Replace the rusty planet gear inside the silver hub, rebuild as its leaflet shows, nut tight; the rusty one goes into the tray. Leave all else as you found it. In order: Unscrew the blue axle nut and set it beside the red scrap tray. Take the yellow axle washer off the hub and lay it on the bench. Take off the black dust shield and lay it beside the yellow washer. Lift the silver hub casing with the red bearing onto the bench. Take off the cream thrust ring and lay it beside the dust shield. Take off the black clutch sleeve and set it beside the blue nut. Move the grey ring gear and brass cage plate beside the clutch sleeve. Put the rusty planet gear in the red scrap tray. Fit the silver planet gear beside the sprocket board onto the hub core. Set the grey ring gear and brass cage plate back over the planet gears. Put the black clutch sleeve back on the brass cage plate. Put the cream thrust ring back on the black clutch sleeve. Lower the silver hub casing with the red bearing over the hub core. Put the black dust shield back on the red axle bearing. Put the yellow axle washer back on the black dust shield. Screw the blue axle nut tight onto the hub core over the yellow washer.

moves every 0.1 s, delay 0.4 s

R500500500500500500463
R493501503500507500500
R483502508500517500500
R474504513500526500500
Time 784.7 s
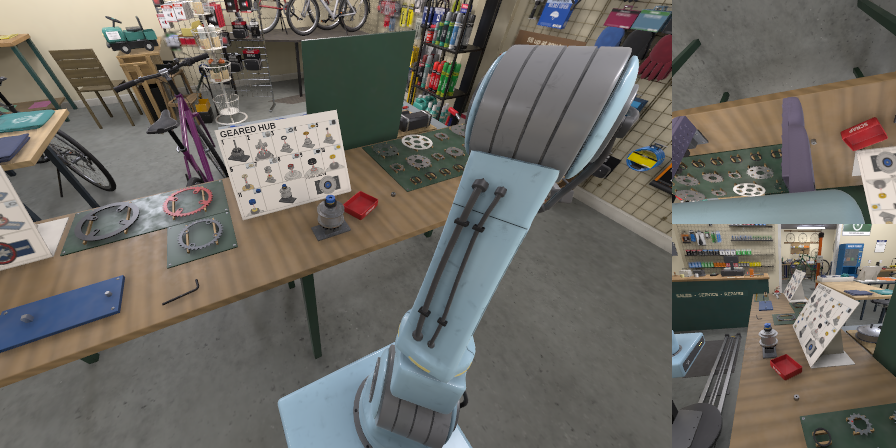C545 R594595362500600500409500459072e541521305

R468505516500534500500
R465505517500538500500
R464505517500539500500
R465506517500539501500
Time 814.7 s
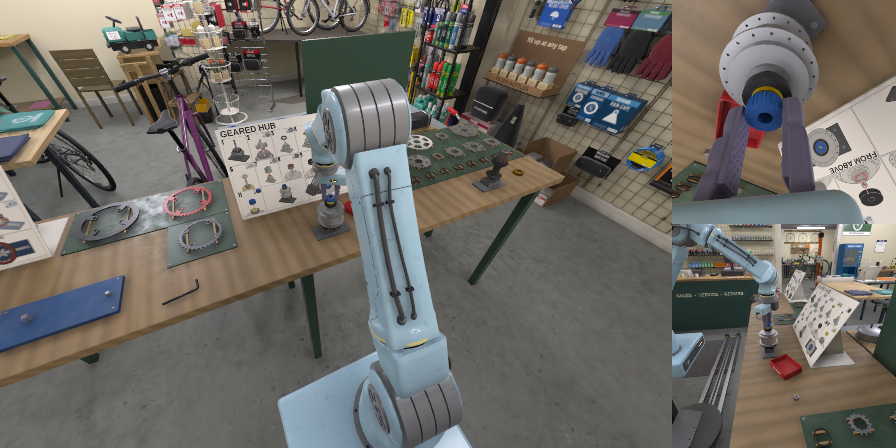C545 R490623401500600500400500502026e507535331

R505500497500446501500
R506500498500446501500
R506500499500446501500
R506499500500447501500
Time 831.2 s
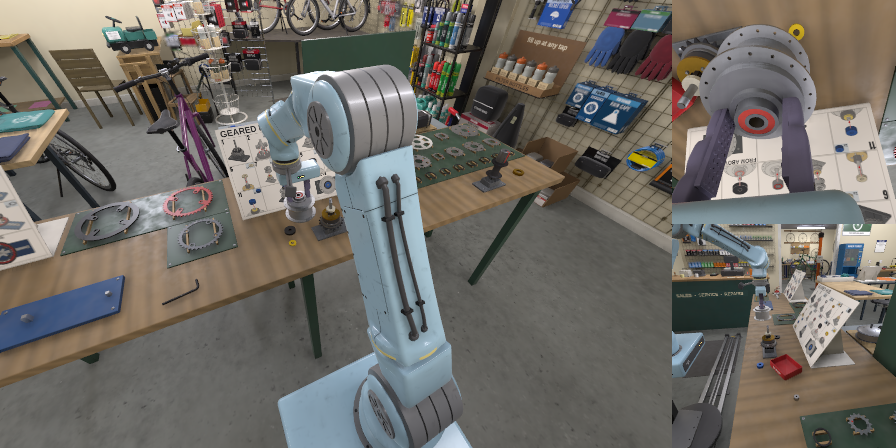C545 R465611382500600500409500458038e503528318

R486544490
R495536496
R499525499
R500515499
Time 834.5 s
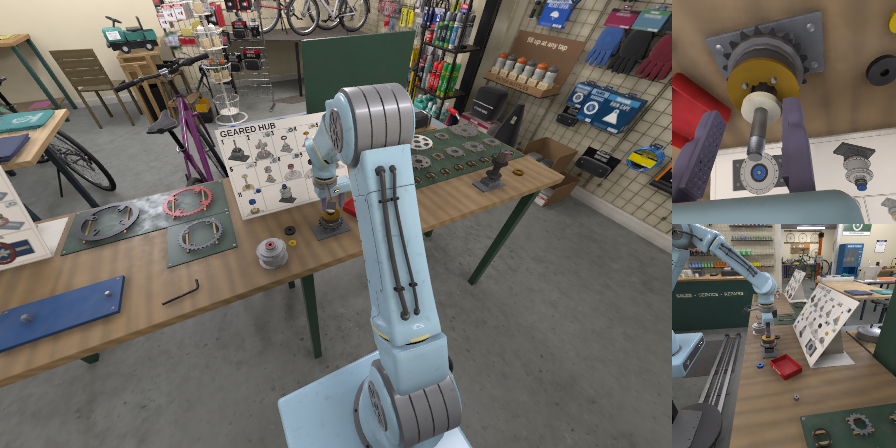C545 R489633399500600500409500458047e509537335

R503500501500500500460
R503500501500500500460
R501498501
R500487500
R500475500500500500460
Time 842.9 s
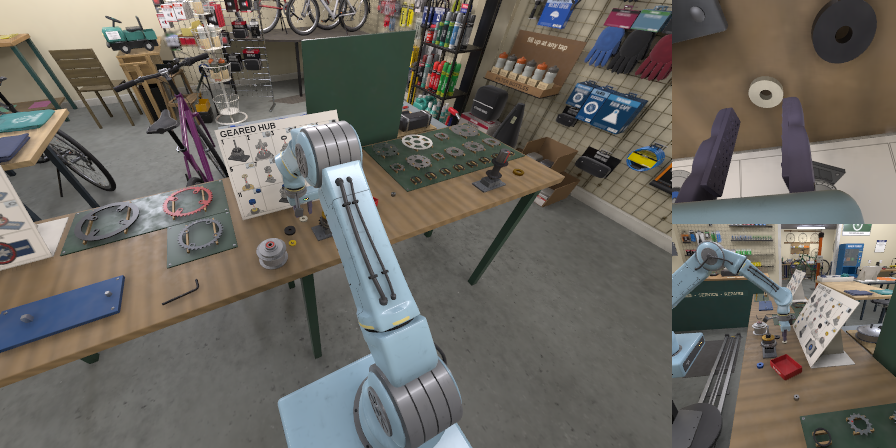C545 R466647411500600500409500458035e494554347

R536473483
R529488487
R519511491
R509530496
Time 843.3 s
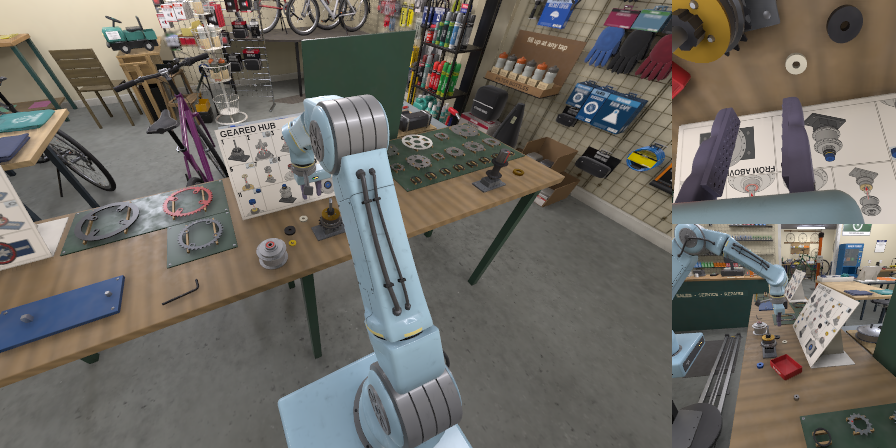C545 R477624406500600500409500459035e503540337

R502538499
R500536500
R500527499
R500517500
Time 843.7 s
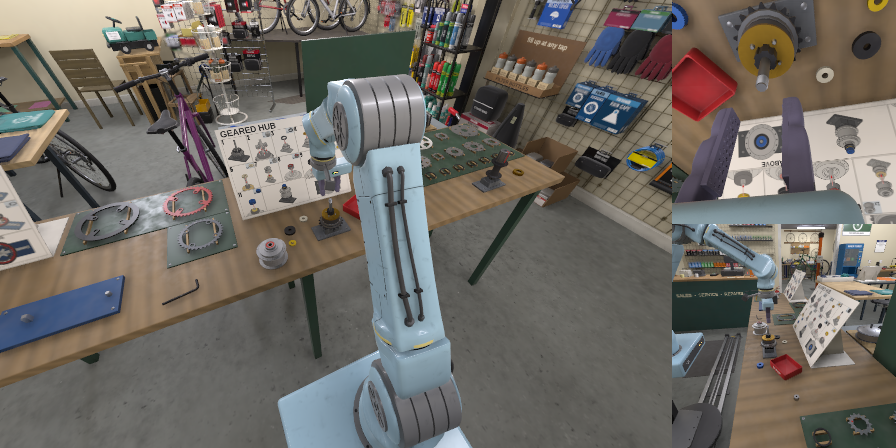C545 R489619400500600500409500459035e510533330

R500508500
hold
R500500500
hold
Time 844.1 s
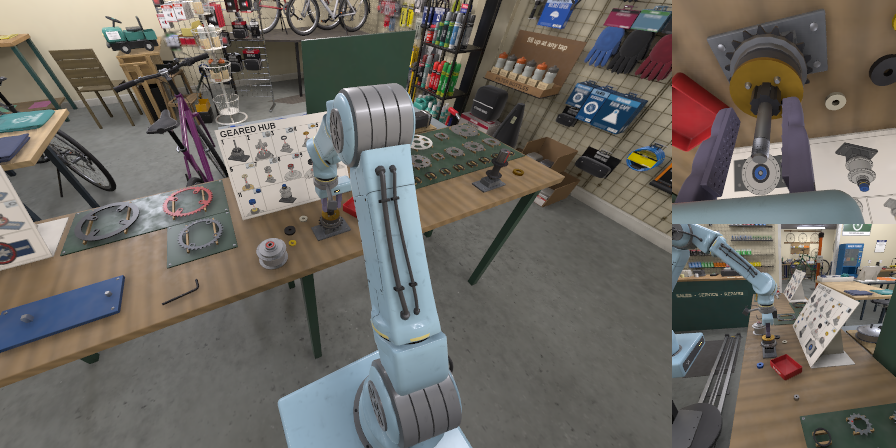C545 R490634400500600500409500458035e509538335

R500500500500500500465
R501500501
R503500502
hold
hold
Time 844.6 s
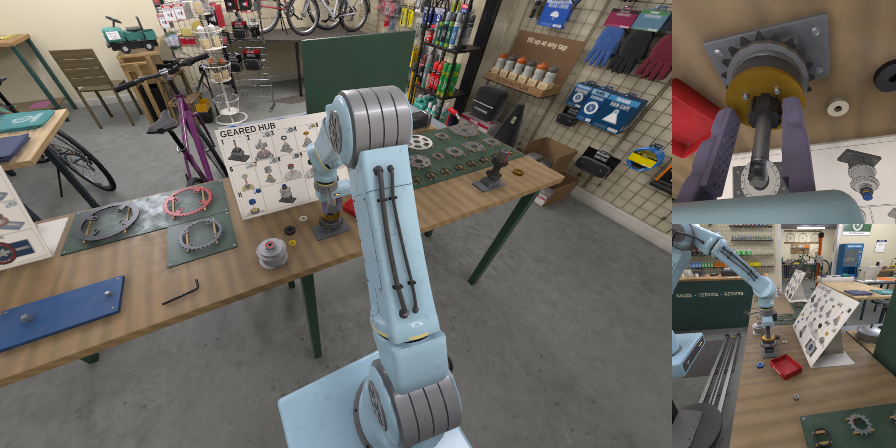C545 R490636400500600500409500458035e508538336

hold
hold
hold
R500498500
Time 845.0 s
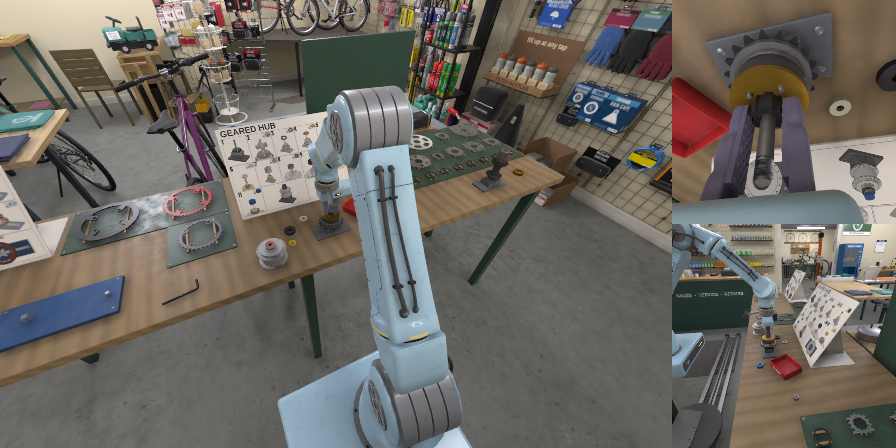C545 R491636400500600500409500458022e509538337

R500487500
R500474500
R500463500
R501459501
R505465502
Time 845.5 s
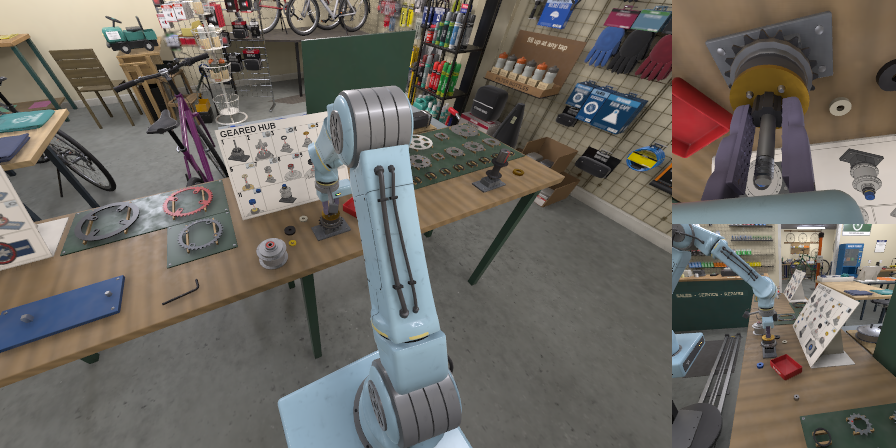C545 R491636400500600500409500458022e509538336

R512477504
R523498507
R534516510
R542530512
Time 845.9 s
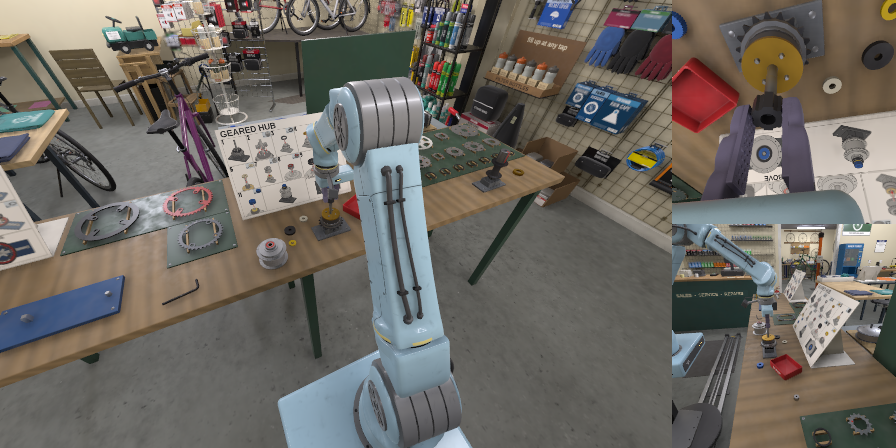C545 R491622400500600500409500459022e510534331

R545534513
R547535514
R546536514
R545539513
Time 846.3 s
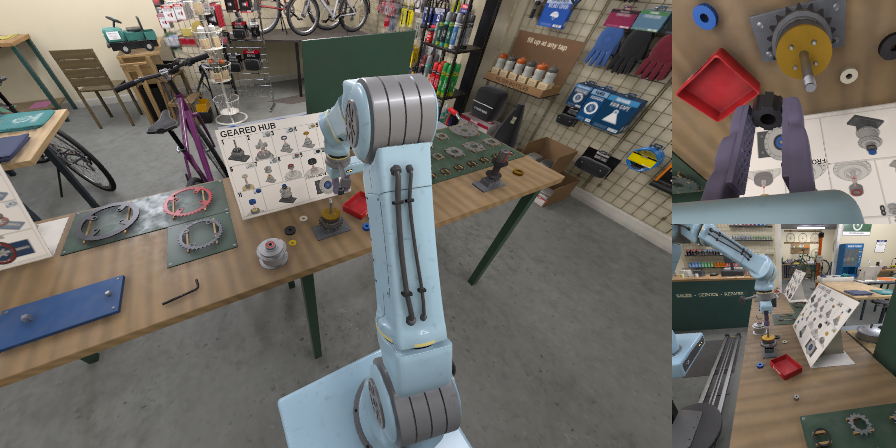C545 R503621404500600500409500458022e516535333

R539540511
R524538507
R510533503
R502524500
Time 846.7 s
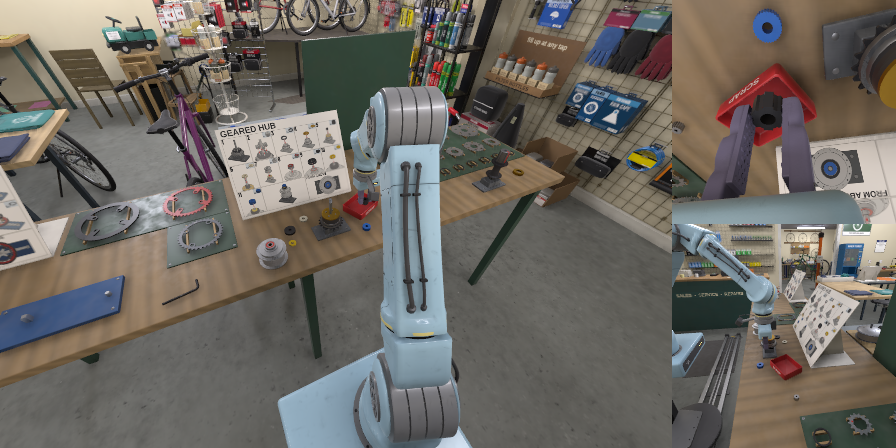C545 R521635409500600500409500458022e523540341

R501515500
R500506500
hold
hold
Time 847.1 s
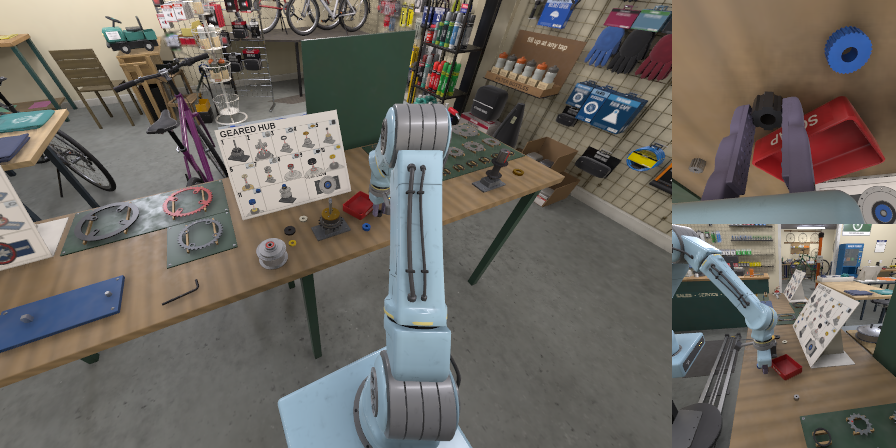C545 R532651413500600500409500458022e529549350

R499500499500500500540
R498499499500500500540
R498491499500500500540
R497481499500500500532
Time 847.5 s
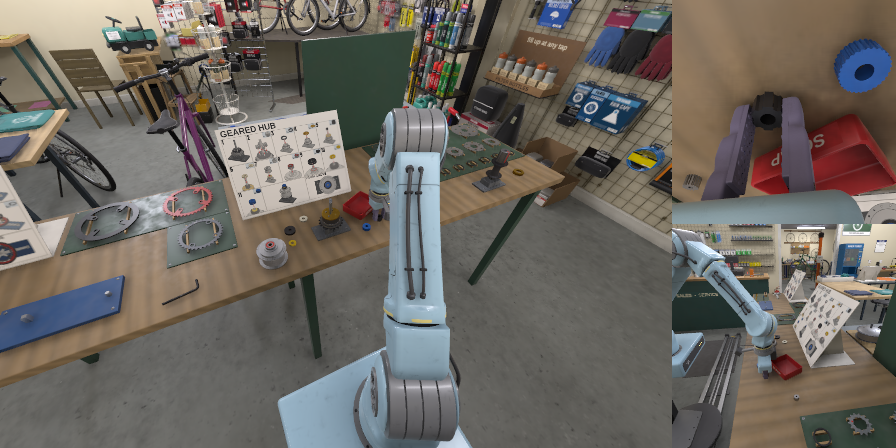C545 R532655413500600500409500458022e529551352

R489467497
R477457494
R463456489
R454459485
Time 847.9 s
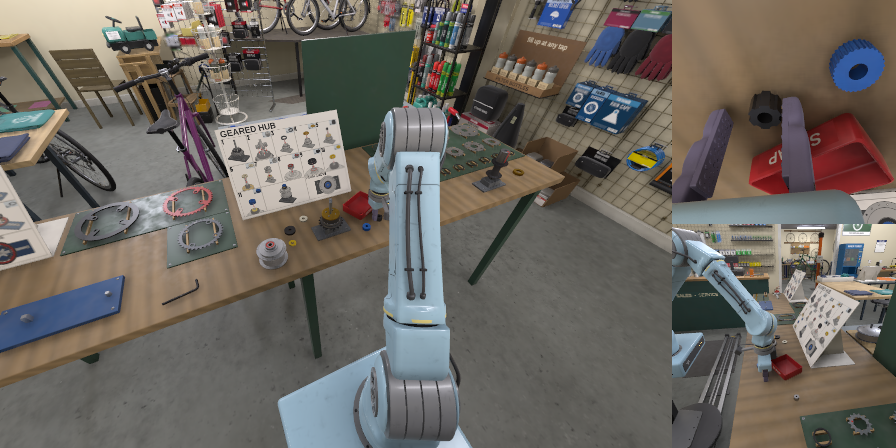C545 R532654412500600500409500458048e529550351

R449462484
R449463485
R450463485
R453467485
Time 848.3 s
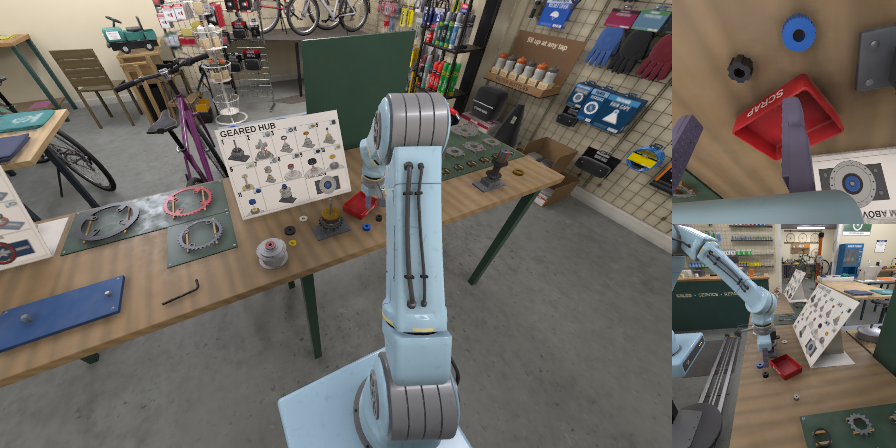C545 R522637409500600500409500458066e523541342

R460483488
R469502491
R482527495
R493544497
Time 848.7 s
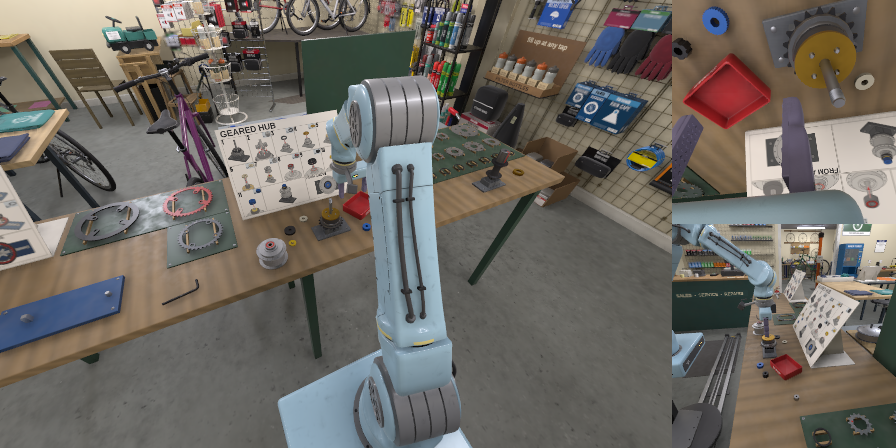C545 R498618402500600500409500459066e512532329

R498545499
R500537500
R501526500
R501517500
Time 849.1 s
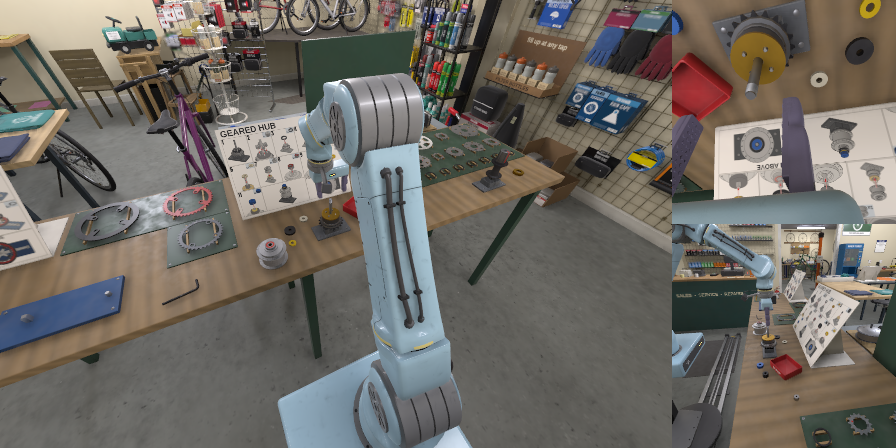C545 R486621398500600500409500458066e508533329

R500507500
hold
hold
R501500500500500500460
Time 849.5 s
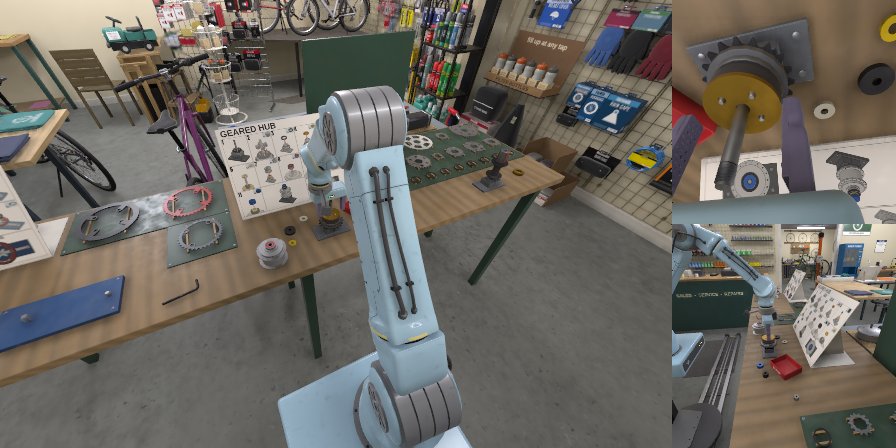C545 R486637398500600500409500458066e506539336

R503500501500500500460
R502500501500500500460
R501500501500500500460
R500500500500500500490
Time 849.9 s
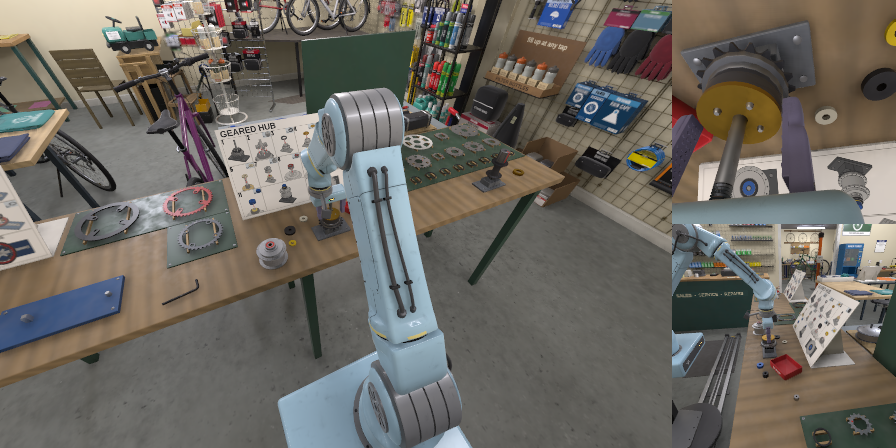C545 R486639398500600500409500458066e506539337

R500498500500500500490
R500488500500500500490
R500475500
R500466500
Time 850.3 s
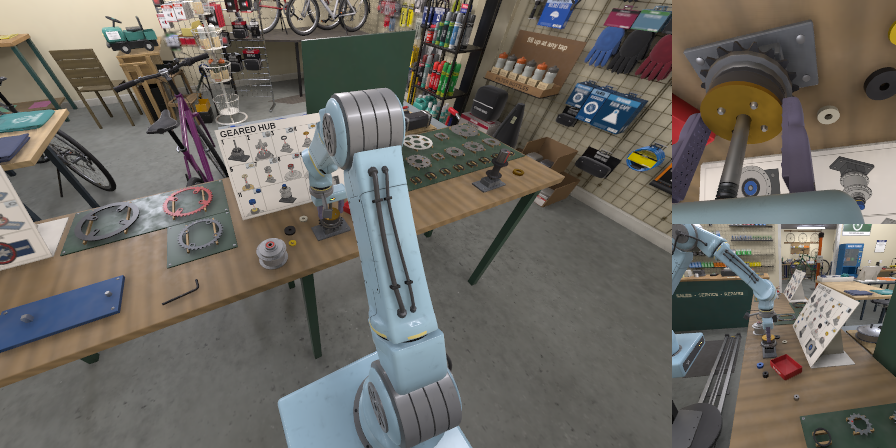C545 R487639398500600500409500458058e506539337

R500463500
R500465500
R500472500
R500484501
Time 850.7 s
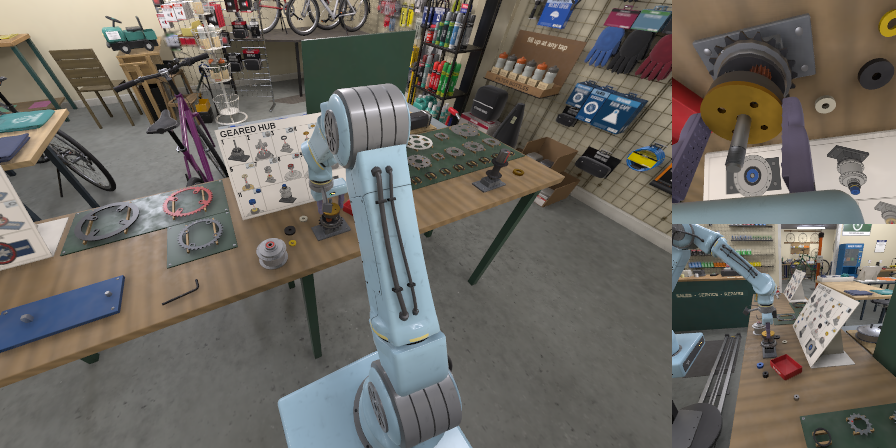C545 R487632398500600500409500458057e507537334

hold
R500499500
hold
R501499500
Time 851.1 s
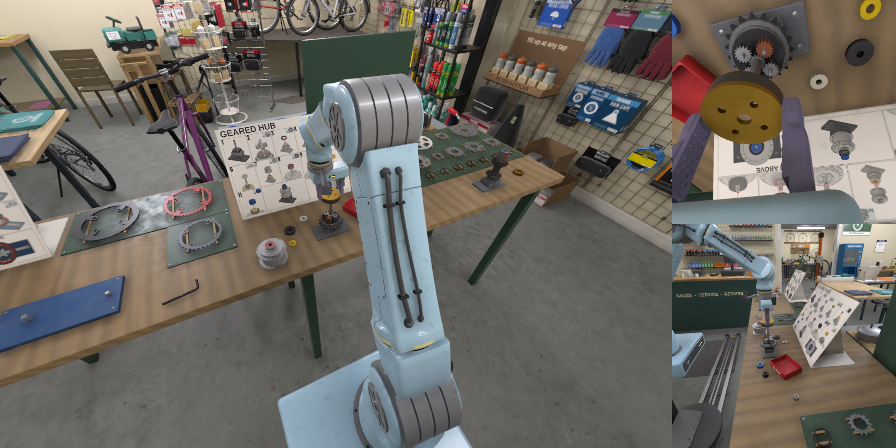C545 R487618398500600500409500459057e509533329

R506495501
R514491503
R530498506
R544509510
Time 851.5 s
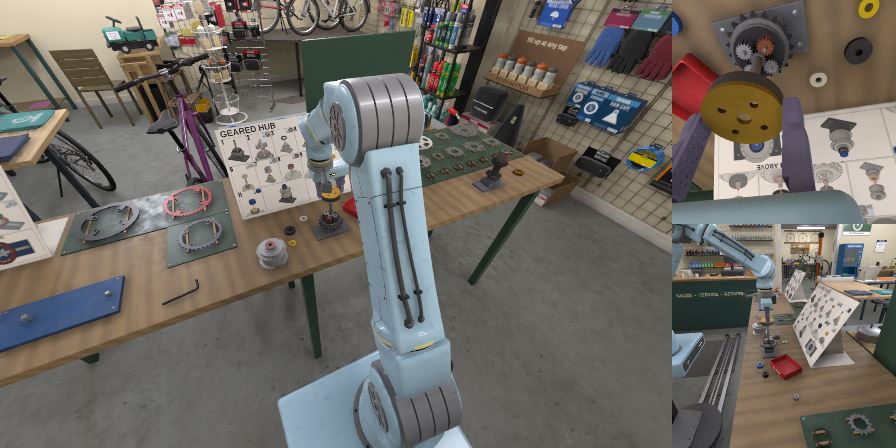C545 R487618398500600500409500458057e509533328

R553515512
R557516511
R559516511
R558517512
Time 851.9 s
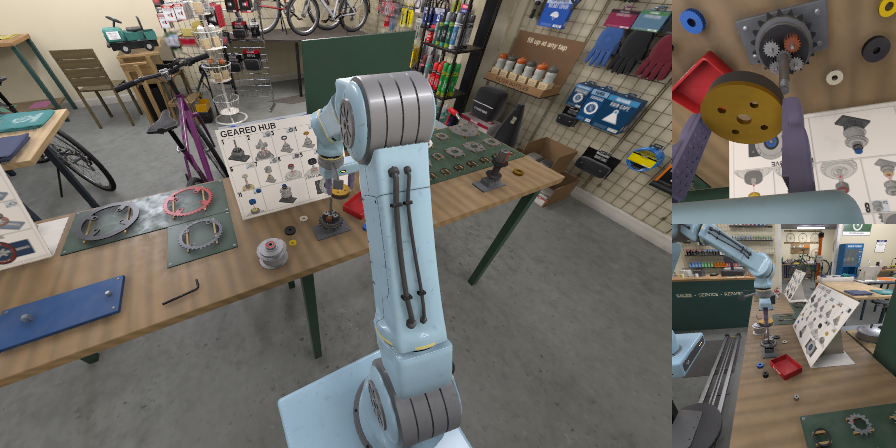C545 R497617400500600500409500458057e512532328

R558521512
R554527511
R544537508
R533546506
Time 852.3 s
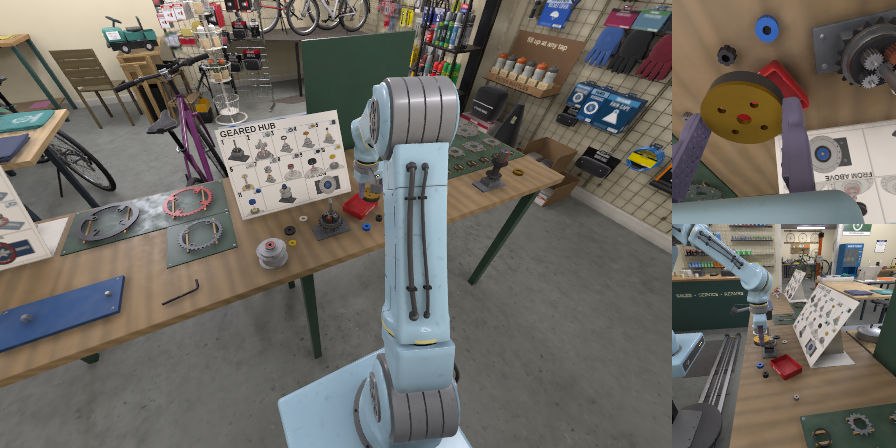C545 R521624405500600500409500458057e522534333

R519545504
R508538502
R501525500
R499515499
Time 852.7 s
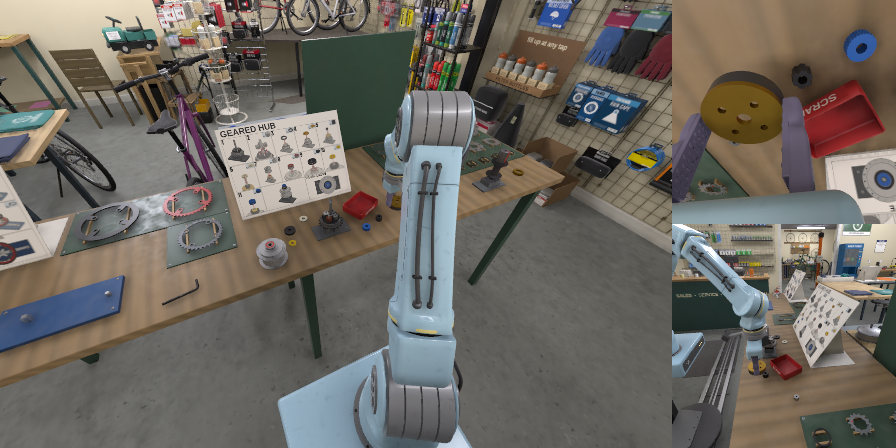C545 R543639410500600500409500458057e532541342

R499507499
hold
hold
R499501500500500500510
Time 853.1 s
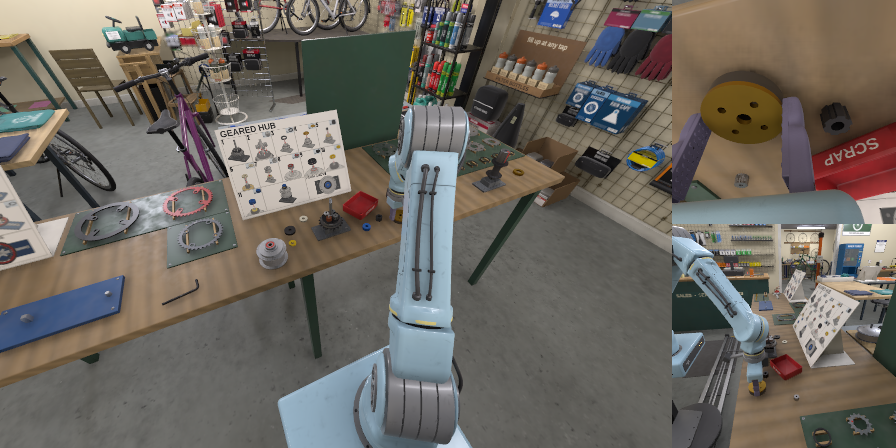C545 R546653410500600500409500458057e536549350

R498499500500500500508
R498490500
R499478500
R496462499501502500500
R490449499501504501500
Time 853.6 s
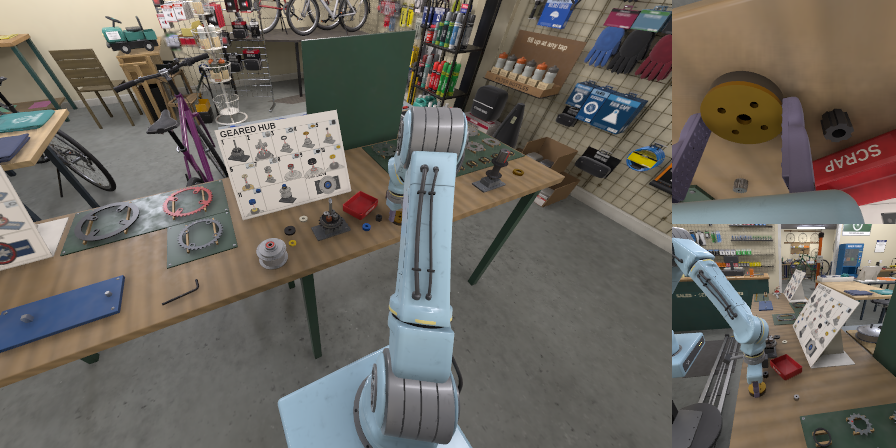C545 R546654410500600500409500458059e536550350

R480445497502507501500
R471448495503511501500
R463452494503514501500
R461454493504515501500
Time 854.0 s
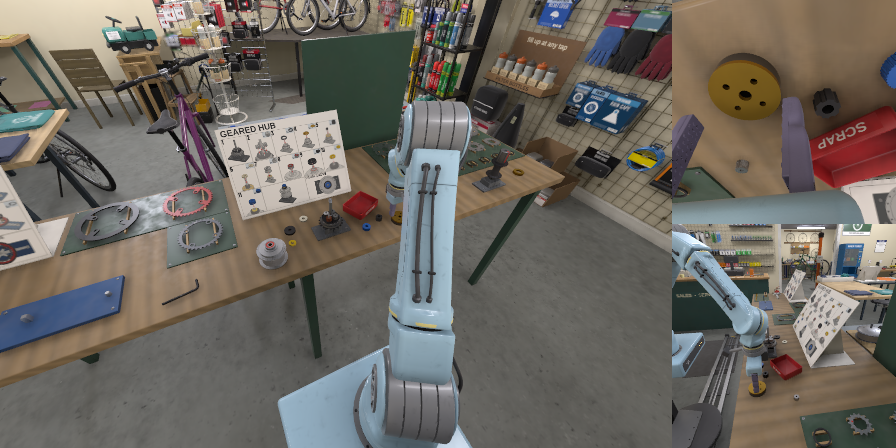C545 R545645410500600501409500460066e535545346

R461456493504515501500
R460457492504516501500
R458458492504517500500
R457463491505516500500
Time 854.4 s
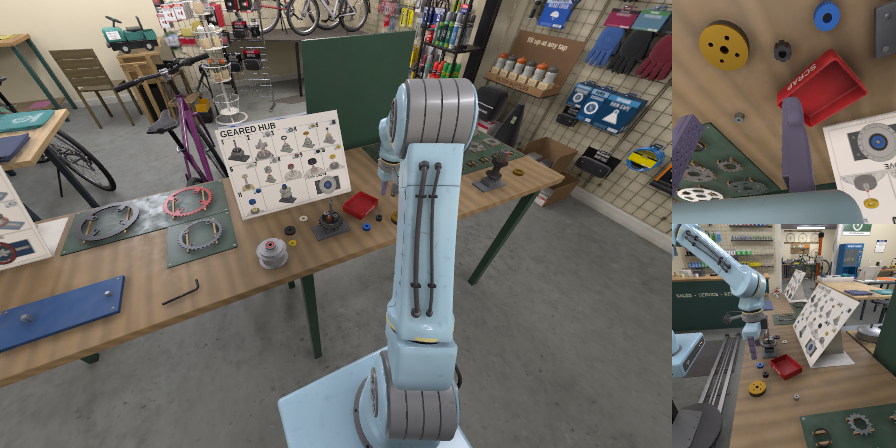C545 R533621408499600505403500475066e527534333

R456474490505517500500
R455486488505518500500
R460508490504516499500
R469527492503513499500
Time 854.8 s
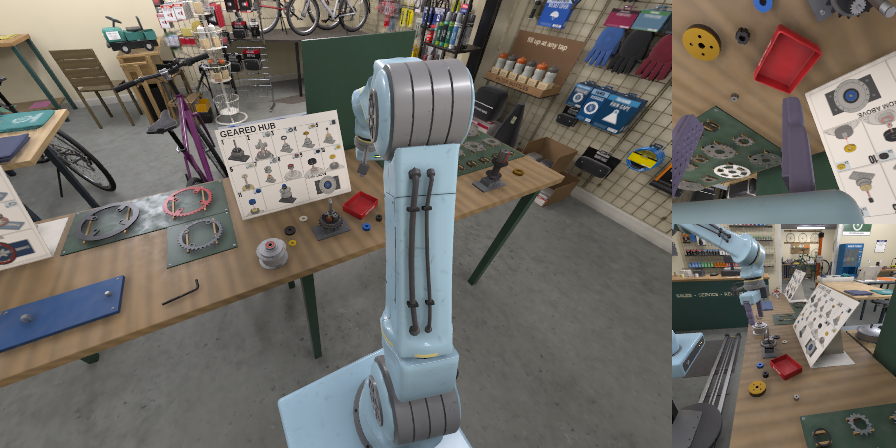C545 R515602405500599512400500499066e519527321

R479541495502509499500e488505507
R487546496502505500500
R494548497501503500500
R496546498
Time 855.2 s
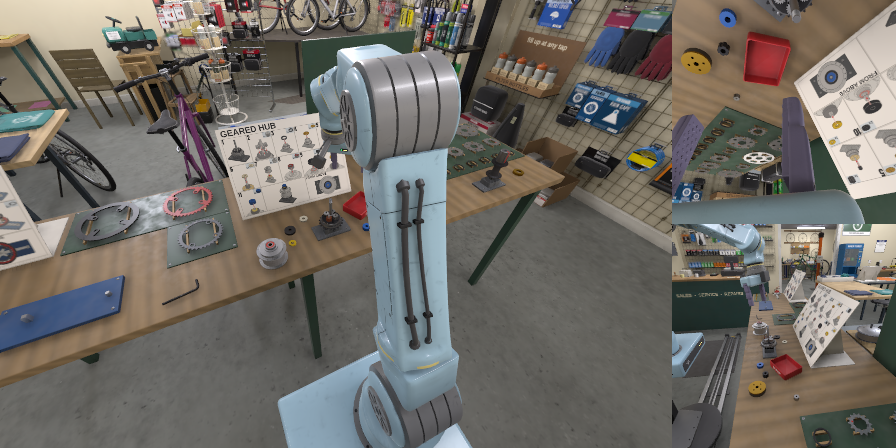C545 R497596400505598519403500524066e511524314

R498539499500501500500
R500531500
R500518500
hold
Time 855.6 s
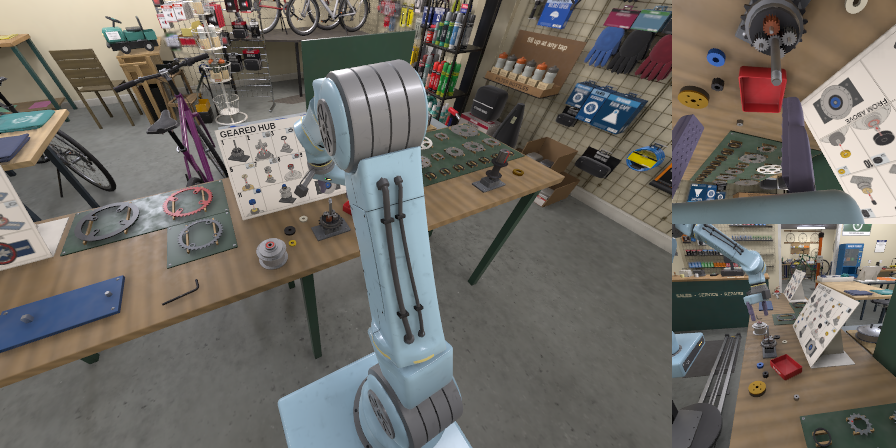C545 R490616398508597521406500534066e505528318

R500500499
hold
R500500500500500500460
R500504500500500500460
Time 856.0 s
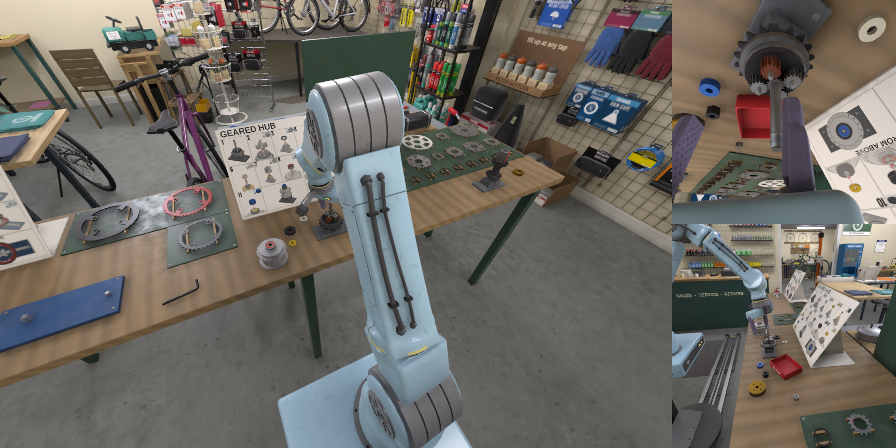C545 R489629398508597521406500535066e502532324

R500507500500500500460
R501509500500500500463
R501509500
R500509500
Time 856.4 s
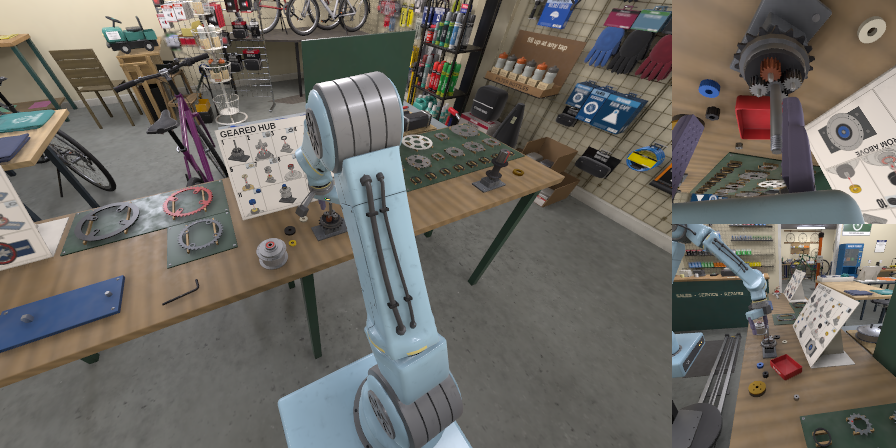C545 R489630398508597521406500535063e502532324

R500509500
R500509500
R500510501
R500512500
